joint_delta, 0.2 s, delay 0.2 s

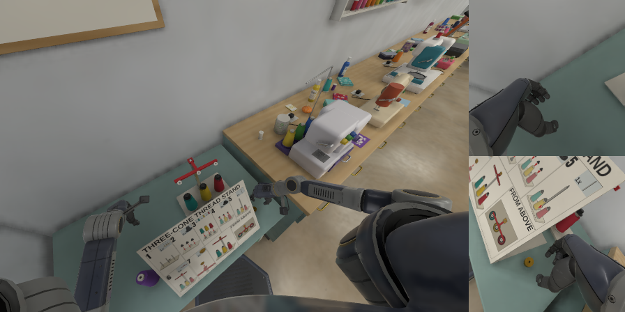R joints 69 60 -128 87 92 -26 -53, 387 -183 84, 0 0 -100, 44 90 0, 26, tips 15 18 124, 15 76 125, 6 43 74, -10 40 66, -21 39 60. L joints -46 -24 55 116 0 -70 35, 369 350 188, 0 0 -100, -82 -57 0, 50, tips 15 -15 124, 21 -79 126, 4 -79 125, -12 -80 122, -27 -82 109. Torso joints 717. Base. Camera 107 -13 823, 61 -10 -78, -16 -99 0

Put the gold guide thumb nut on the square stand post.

R486435482441478531479499t500500500m500501500r500500500l500500499 L500500500500500500500501t500500500i500500500m500500500r500500500
